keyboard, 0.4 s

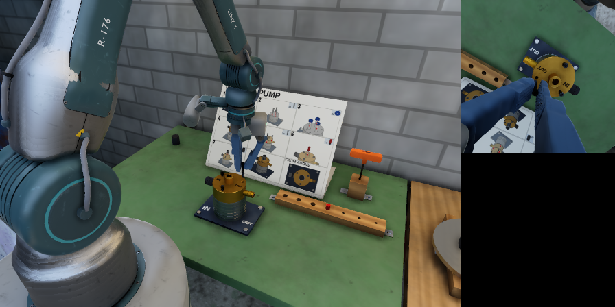R 21 439 661, 0 100 1, -98 0 22, 8. Base. Camera 601, -1 52 85, 100 2 0

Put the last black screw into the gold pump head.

> a1 f17 s3 i1 j1 x2
